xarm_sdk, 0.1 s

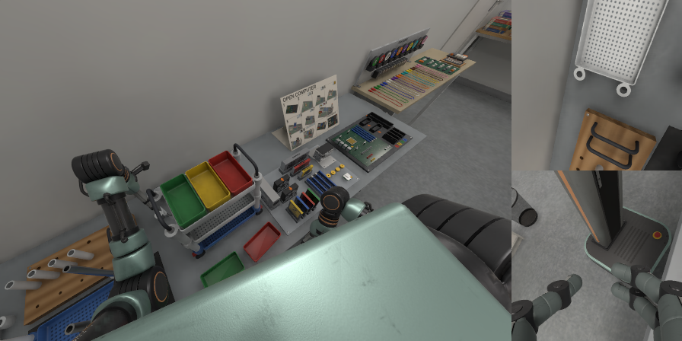R 131 -263 80, -47 34 -82, 77 60 -19, 30, tips 0 -24 145, 12 23 146, -12 23 147. L 550 251 206, 30 11 -95, -86 -41 -32, 126, tips 0 94 133, 12 -93 134, -12 -93 134. Base. Head -22 55. Camera 119 -28 755, 53 -21 -82, -37 -93 0
right.set_servo_cartesian([130.9, -262.5, 79.5, -166.8, -32.8, 120.7])
right.set_gripper_position(199)
right.move_thumb(0.0, -23.8, 145.1)
right.move_index(11.5, 23.0, 146.4)
right.move_middle(-11.5, 22.7, 146.8)
left.set_servo_cartesian([549.9, 250.5, 206.5, -161.6, -1.9, -65.0])
left.set_gripper_position(850)
left.move_thumb(0.0, 94.4, 132.8)
left.move_index(11.5, -93.3, 134.0)
left.move_middle(-11.5, -93.4, 134.4)
base.move(0.0, 0.0, 0.0)
head.move(-22.0, 55.0)

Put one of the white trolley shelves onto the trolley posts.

right.set_servo_cartesian([130.9, -262.6, 79.6, -166.9, -32.8, 120.7])
right.set_gripper_position(200)
right.move_thumb(0.0, -23.9, 145.1)
right.move_index(11.5, 23.7, 146.2)
right.move_middle(-11.5, 22.9, 146.0)
left.set_servo_cartesian([574.5, 220.0, 191.3, -168.7, -8.2, -69.3])
left.move_thumb(0.0, 95.2, 132.0)
left.move_index(11.5, -93.0, 134.5)
left.move_middle(-11.5, -93.2, 134.8)
head.move(-21.9, 55.0)
